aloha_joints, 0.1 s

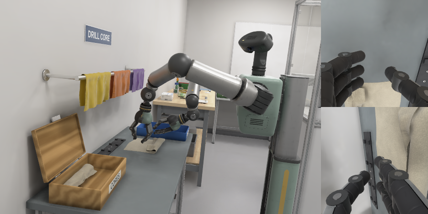R joints 101 27 -123 128 -74 -68 14, 570 -136 110, 87 2 -50, -50 -1 -87, 13, tips 0 -16 152, 23 9 156, 0 15 156, -23 9 155. L joints 113 18 -120 89 -65 15 -18, 607 102 117, 13 0 -99, 99 2 13, 31, tips 0 25 145, 23 -23 147, 0 -23 146, -23 -23 146. Torso joints 697. Base. Camera 209 1459 534, 21 -96 -17, -97 -23 7
[1.969, 0.306, -2.097, 1.548, -1.133, 0.262, -0.320, 0.24, 0.000, 0.025, 0.145, 0.023, -0.023, 0.147, 0.000, -0.023, 0.146, -0.023, -0.023, 0.146, 1.771, 0.463, -2.151, 2.239, -1.294, -1.191, 0.250, 0.10, 0.000, -0.016, 0.152, 0.023, 0.009, 0.156, 0.000, 0.015, 0.156, -0.023, 0.009, 0.155, 0.697, 0.000, 0.000, 0.000]

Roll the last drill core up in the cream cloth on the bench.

[1.969, 0.305, -2.097, 1.547, -1.133, 0.262, -0.321, 0.24, 0.000, 0.025, 0.145, 0.023, -0.023, 0.147, 0.000, -0.024, 0.146, -0.023, -0.024, 0.147, 1.751, 0.457, -2.163, 2.226, -1.286, -1.222, 0.245, 0.18, 0.000, -0.026, 0.152, 0.023, 0.009, 0.155, 0.000, 0.016, 0.157, -0.023, 0.008, 0.155, 0.697, 0.000, 0.000, 0.000]
